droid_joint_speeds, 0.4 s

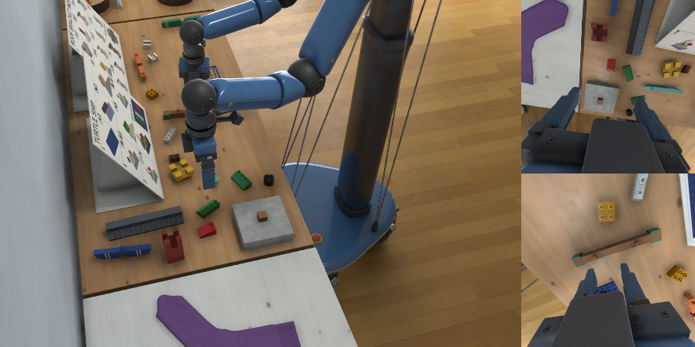R joints -14 6 81 0 -87 -61, 460 -124 86, 0 -1 -100, 97 -26 0, 42. L joints 22 23 90 0 -112 -22, 527 394 262, 0 0 -100, 0 -100 0, 94. Torso joints 817. Base. Camera 664 1343 1258, -19 -66 -73, -96 26 2

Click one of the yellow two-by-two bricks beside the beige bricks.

[-0.35, 0.39, -0.55, -0.01, 0.15, 0.65, 0.55, 0.00, 0.00, 0.01, 0.00, 0.00, 0.00, 0.00, 0.000, 0.000, 0.000, 0.000]
